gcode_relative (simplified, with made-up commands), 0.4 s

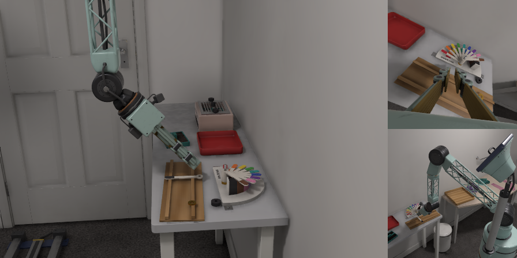R 797 254 81, 68 0 -73, 22 -95 21, 17. Base. Camera 723 -995 649, 6 93 -35, 100 -8 -2

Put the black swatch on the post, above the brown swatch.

G91 G1 X-15.1 Y8.2 Z-16.3 A9.7 B-6.9 C-10.2 S16.6
